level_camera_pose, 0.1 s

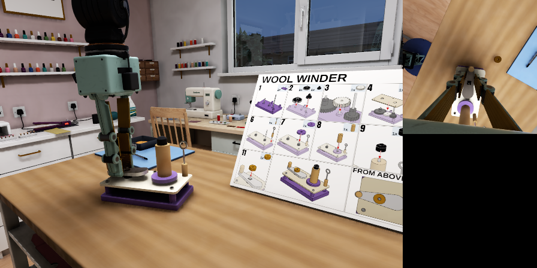R -197 194 580, 0 100 0, 32 0 95, 30. Base. Camera 270, -1 22 98, 100 4 0
R451548395500600500532500595030 B500500500

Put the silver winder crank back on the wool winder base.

R451549395501600500532500595000
